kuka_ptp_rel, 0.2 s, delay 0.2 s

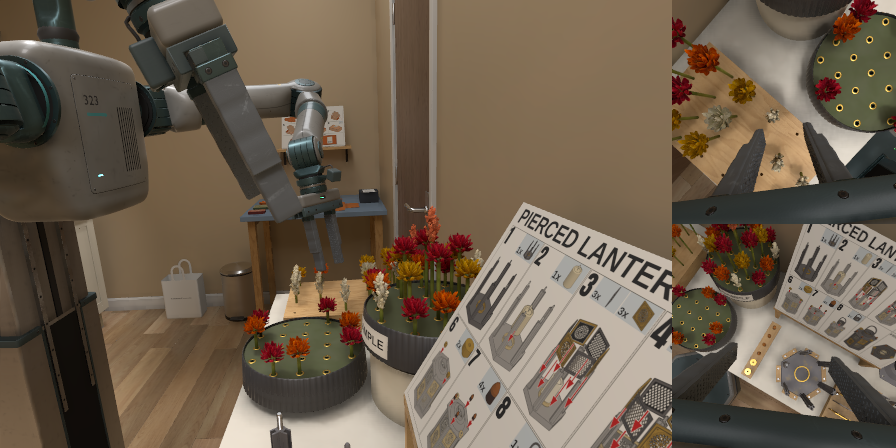R joints 103 79 -83 125 -85 83 -158, 515 -391 417, 34 16 -93, 43 -90 0, 128. L joints 97 36 -119 124 68 -59 58, 520 132 171, 18 -13 -98, -59 -81 0, 53. Torso joints 845. Base. Camera 613 -779 475, -8 97 -23, 100 7 -5

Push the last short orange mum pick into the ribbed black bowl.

R: PTP_REL {A1 0.17, A2 -0.06, A3 0.10, A4 -0.10, A5 0.18, A6 0.21, A7 -0.02}
L: PTP_REL {A1 1.36, A2 6.14, A3 -2.60, A4 2.17, A5 -1.69, A6 0.32, A7 -1.02}
SET_torso({t1 -1.8})
